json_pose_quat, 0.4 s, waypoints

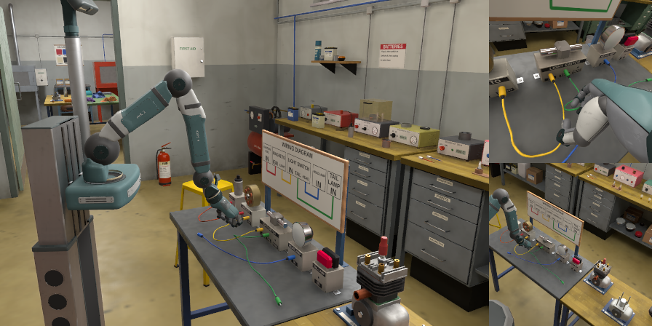R 487 131 865, -5 48 -87, 83 -47 -31, 17, tips 17 25 107, 17 70 107, 6 43 74. Base. Camera 479 -1338 1521, 5 96 -27, 100 -5 0
{"arm": {"position": [0.487, 0.131, 0.865], "rotation": [0.231, -0.852, -0.459, -0.096], "gripper": 0.017, "thumb": [0.017, 0.025, 0.107], "index": [0.017, 0.070, 0.107], "middle": [0.006, 0.043, 0.074]}, "base": [0.000, 0.000, 0.000]}

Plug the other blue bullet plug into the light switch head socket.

{"arm": {"position": [0.399, 0.163, 0.854], "rotation": [0.121, -0.706, -0.694, -0.074]}}
